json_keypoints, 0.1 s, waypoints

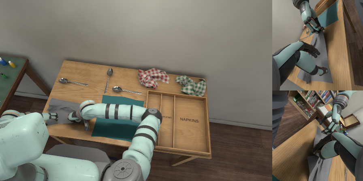R 311 78 55, 0 1 -100, 0 100 1, 0, tips 9 39 102, 17 40 103, 2 46 105. L 292 221 47, 5 -7 -100, -62 78 -9, 45, tips 13 -11 105, 18 -68 105, 3 -68 105. Base. Camera 56 -245 985, 47 3 -88, 13 -99 3
{"right": {"points": [311.3, 77.4, 174.8, 311.0, 68.1, 54.7, 310.9, 88.0, 54.9], "thumb": [8.9, 39.0, 102.1], "index": [17.1, 39.5, 102.8], "middle": [2.1, 46.3, 105.0]}, "left": {"points": [285.4, 229.5, 166.2, 271.5, 246.4, 43.8, 311.7, 196.0, 49.4], "thumb": [12.5, -10.5, 104.7], "index": [17.9, -67.6, 105.2], "middle": [3.5, -68.0, 105.2]}, "base": [0.0, 0.0, 0.000]}

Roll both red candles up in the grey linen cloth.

{"right": {"points": [312.5, 76.9, 178.6, 312.1, 67.6, 58.6, 312.1, 87.6, 58.7], "thumb": [16.2, 60.2, 90.4], "index": [16.4, 28.8, 96.3], "middle": [3.8, 36.7, 99.9]}, "left": {"points": [283.9, 228.2, 165.4, 269.6, 244.3, 43.0, 313.2, 196.7, 48.8], "thumb": [12.6, -10.2, 104.7], "index": [17.9, -67.3, 105.3], "middle": [3.5, -68.3, 105.2]}, "base": [0.1, 0.0, 0.000]}
